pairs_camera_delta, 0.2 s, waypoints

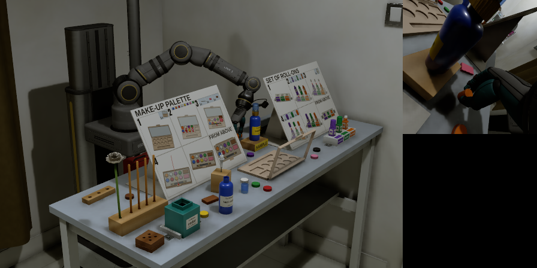R 143 9 2061, 0 94 35, -66 26 -71, 14, tips 13 25 104, 18 51 105, 3 52 105. Base. Camera 739, 0 -94 -34

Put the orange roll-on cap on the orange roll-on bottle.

position x=+0 y=-3 z=-1 rotation rx=+0.0 ry=-0.2 rz=-0.3 grip=-14 thumb thumb_x=+0 thumb_y=+11 thumb_z=-3 index index_x=-1 index_y=-7 index_z=-2 middle middle_x=+0 middle_y=-4 middle_z=-1
